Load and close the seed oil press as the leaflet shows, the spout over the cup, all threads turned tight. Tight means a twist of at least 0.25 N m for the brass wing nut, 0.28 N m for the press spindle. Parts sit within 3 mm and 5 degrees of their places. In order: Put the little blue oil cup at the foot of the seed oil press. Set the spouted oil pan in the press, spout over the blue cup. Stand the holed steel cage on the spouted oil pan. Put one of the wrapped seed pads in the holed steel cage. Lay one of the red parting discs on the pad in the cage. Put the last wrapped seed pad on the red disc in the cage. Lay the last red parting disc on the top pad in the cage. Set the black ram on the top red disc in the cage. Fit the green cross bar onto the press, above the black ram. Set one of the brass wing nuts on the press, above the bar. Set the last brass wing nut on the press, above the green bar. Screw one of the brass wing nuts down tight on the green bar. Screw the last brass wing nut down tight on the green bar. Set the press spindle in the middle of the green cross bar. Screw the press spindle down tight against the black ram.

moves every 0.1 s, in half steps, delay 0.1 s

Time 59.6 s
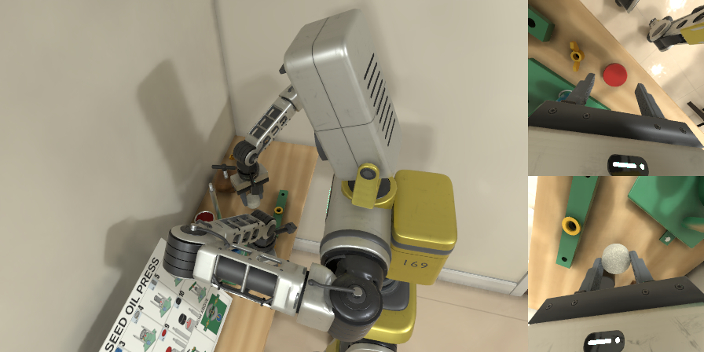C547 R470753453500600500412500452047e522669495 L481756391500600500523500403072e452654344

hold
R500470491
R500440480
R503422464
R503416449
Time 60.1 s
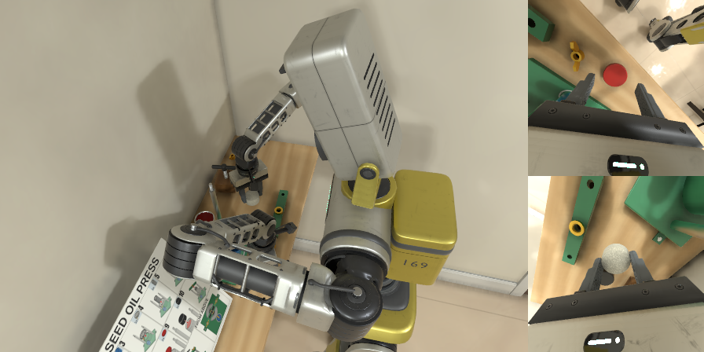C547 R470744450500600500412500452047e522667495 L481755391500600500523500403072e452654344

R501414439e468468488
R497418433e455464482
R484424429e443468470
R464434429e431470458
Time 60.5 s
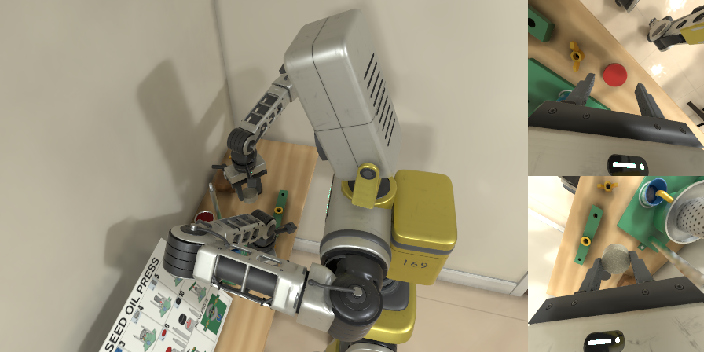C547 R470726436500600500412500452047e516660493 L481755391500600500523500403072e452654344

R443452432
R425466438
R413482445
R410494453
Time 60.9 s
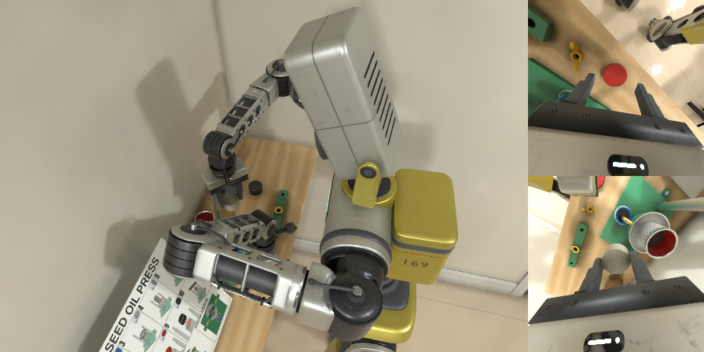C547 R456716422501600500412501452047e500655482 L481756391500600500523500403072e452654345

R417498460
R431500469
R462502483
R488502497
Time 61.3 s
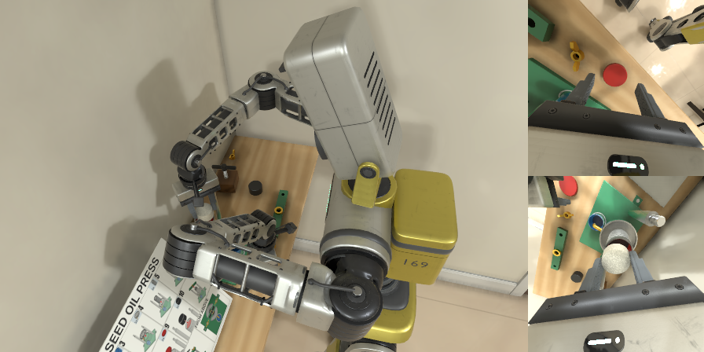C547 R440715413501600500412501452047e487655468 L481756391500600500523500403072e452654345

hold
hold
hold
R500500500
R500504500 L499506502
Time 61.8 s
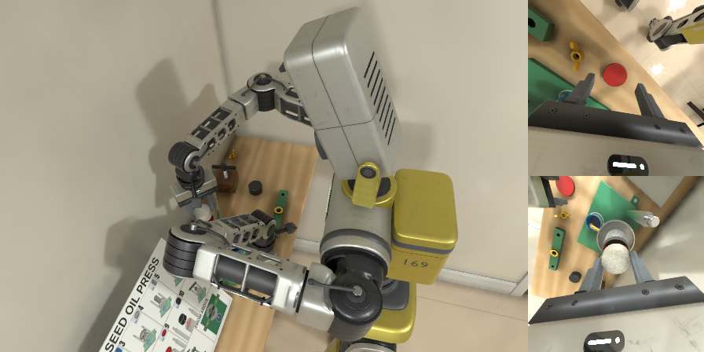C547 R439715414500600500412500452047e487655467 L481756391500600500523500403072e452654344

R500510500 L500514504
R501516498 L500522504e498524499
R501522498 L499526502e495540491
R500524500e500506500 L500526500e495542487
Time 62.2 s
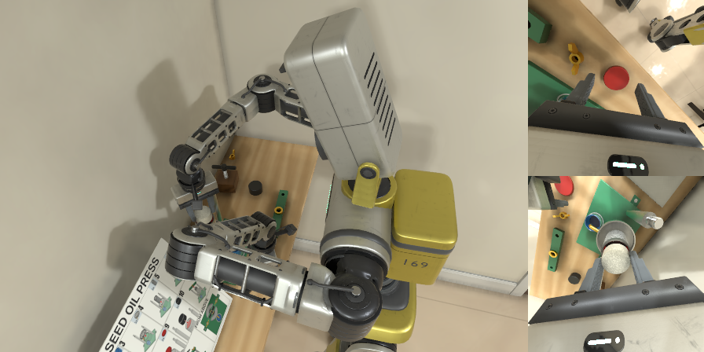C547 R439718413500600500412500452047e487657467 L481759392500600500523500403072e452657345

R500520500 L500520500e498536490
R500514500 L500514500e498526490
L500508500e497520488
R500504500 L500504500e499514493
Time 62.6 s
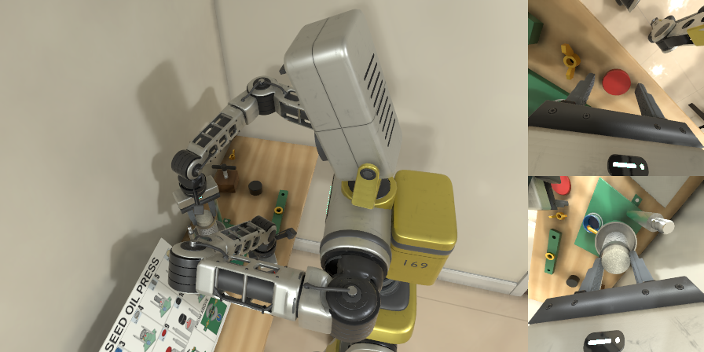C547 R439722413500600500412500452047e486658467 L481763392500600500523500403072e451664342

hold
hold
R500498500500500500513 L500500500500500500467
hold
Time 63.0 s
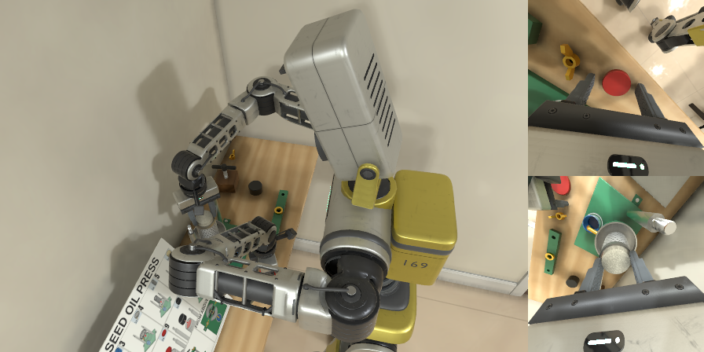C547 R439723413500600500412500452047e486659467 L481764392500600500523500403071e451666341

R500500500
hold
L500498500
L500490500
L500482500
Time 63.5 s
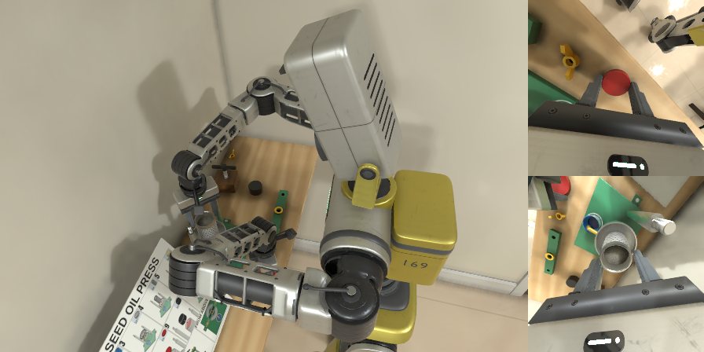C547 R439722413500600500412500452060e486659467 L481763392500600500523500403047e451666341

L500474500
L500470500
L500476500
L500484500
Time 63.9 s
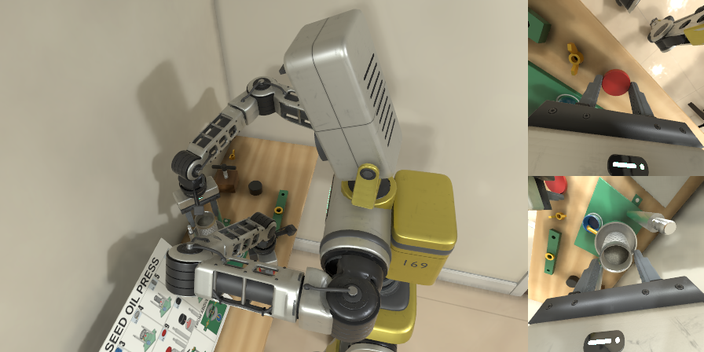C547 R439723413500600500412500452060e486659467 L481758392500600500523500403047e450663340

L500492500
hold
L500500500
hold
R502496501
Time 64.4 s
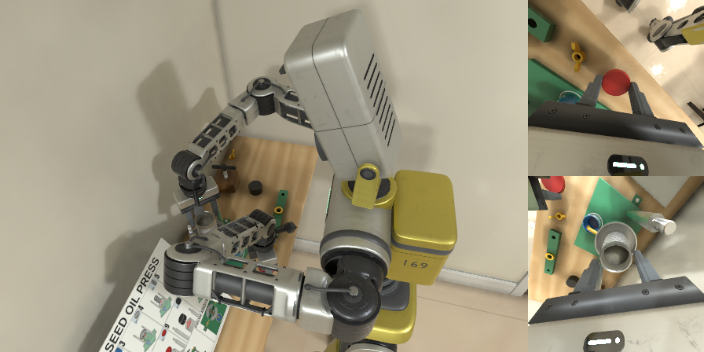C547 R439723413500600500412500452060e486659467 L481756392500600500523500403047e450661340

R511480509
R526464520500500500512
R553466539
R577478559
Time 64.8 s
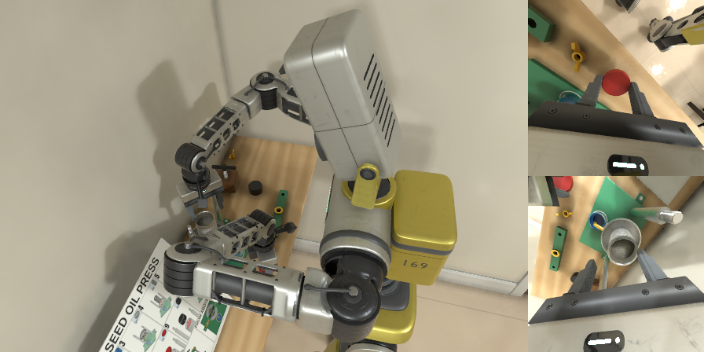C547 R443717417500600500412500452072e489656470 L481756392500600500523500403047e450661340

R587494570
R586504572 L499496502
R576516578 L493480506
R565530584 L483462512
